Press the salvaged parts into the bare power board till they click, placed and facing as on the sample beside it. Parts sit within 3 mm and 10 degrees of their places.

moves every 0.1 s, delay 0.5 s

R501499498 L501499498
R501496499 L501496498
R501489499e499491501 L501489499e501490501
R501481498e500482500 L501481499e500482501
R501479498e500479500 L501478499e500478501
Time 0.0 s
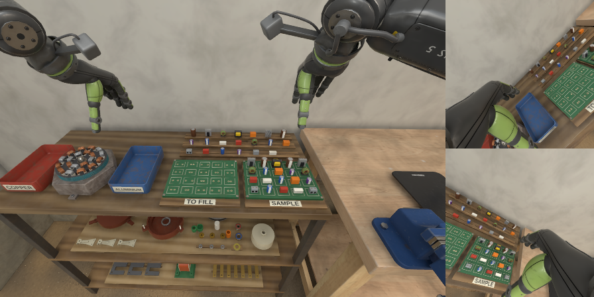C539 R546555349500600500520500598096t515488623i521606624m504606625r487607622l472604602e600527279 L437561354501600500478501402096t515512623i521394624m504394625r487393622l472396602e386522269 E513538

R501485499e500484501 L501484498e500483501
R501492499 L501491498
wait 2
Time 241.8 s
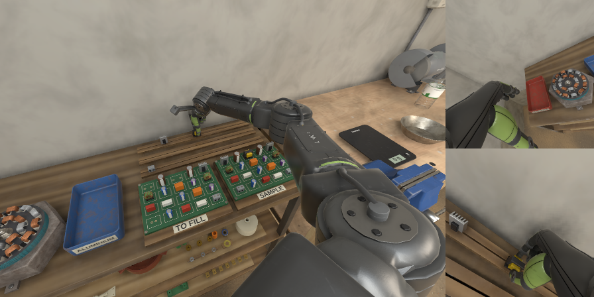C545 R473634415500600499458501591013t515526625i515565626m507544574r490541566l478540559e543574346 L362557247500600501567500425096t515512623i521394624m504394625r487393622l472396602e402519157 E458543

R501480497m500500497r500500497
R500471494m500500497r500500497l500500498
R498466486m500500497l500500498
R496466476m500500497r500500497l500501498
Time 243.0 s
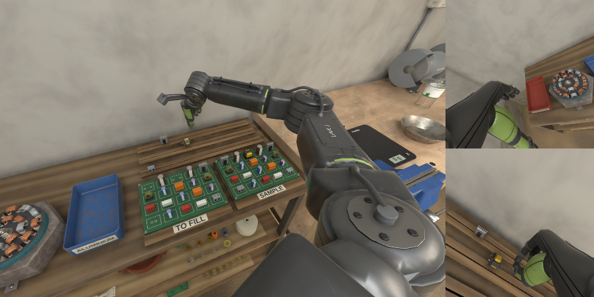C545 R471614397500600500458500591000t516539621i517551622m507544566r490540559l479541553e552567346 L362557248500600501567500425096t515512623i521394624m504394625r487393622l472396602e402519157 E458543

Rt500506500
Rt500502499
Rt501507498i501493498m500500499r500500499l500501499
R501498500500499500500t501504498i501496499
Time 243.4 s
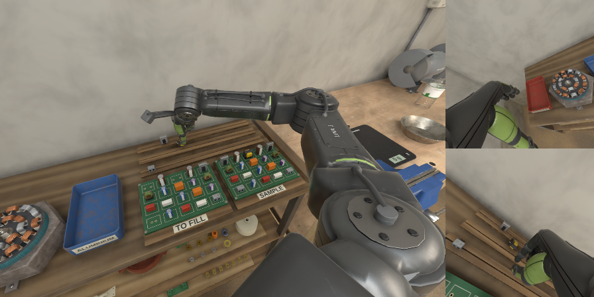C545 R467615374500600500458500591000t515536624i516555626m506543574r491540566l478539559e555567346 L362557248500600501567500425096t515512623i521394624m504394625r487393622l472396602e402519157 E458543

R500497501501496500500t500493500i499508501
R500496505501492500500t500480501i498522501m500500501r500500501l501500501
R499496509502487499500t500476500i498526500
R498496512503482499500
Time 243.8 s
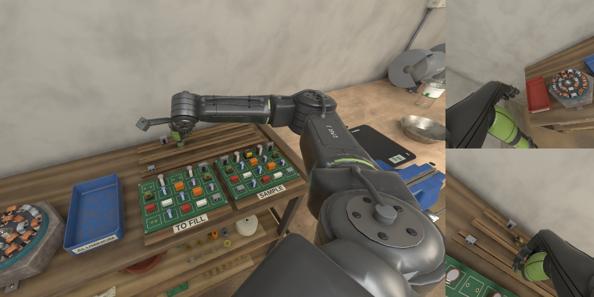C545 R467615370501600499458501591000t515540625i517552625m506543574r490540566l478539559e554568346 L362557248500600501567500425096t515512623i521394624m504394625r487393622l472396602e402519157 E458543

R497498516503476499500
R496499519503472499500
R496499520504470500500
R496499520504470500500
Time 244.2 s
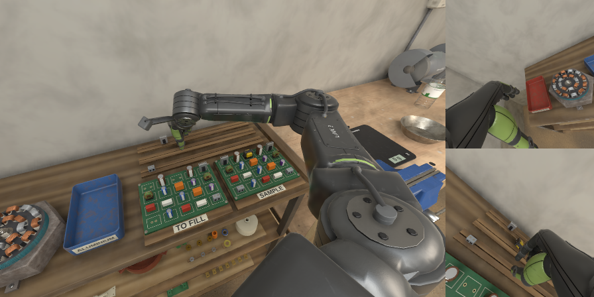C545 R466615372501600500451500587010t515528625i515564626m506543574r491540566l479539559e555568346 L362557248500600501567500425096t515512623i521394624m504394625r487393622l472396602e402519157 E458543

R497499520505469501500
R497499520505469501500
R497499520504469501500
R496500519504469502500
